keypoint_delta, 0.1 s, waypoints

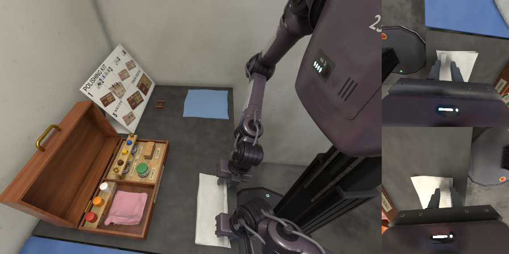R 93 666 315, -26 96 2, 96 26 -10, 26. L 74 667 143, -25 97 2, -96 -26 10, 26. Base. Camera 1508, -4 74 67, 100 5 0

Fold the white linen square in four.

R512500500 L511500500499500500499500500 B500500500
